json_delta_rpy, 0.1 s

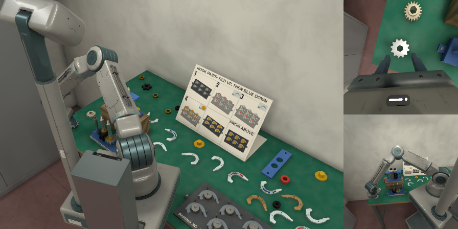R 374 499 867, 34 -1 -94, -4 -100 -1, 57. Base. Camera -633 -353 1971, 72 23 -66, 30 -95 -1

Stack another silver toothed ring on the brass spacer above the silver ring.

{"arm": {"position": {"x": 0.1, "y": 0.6, "z": -8.0}}}
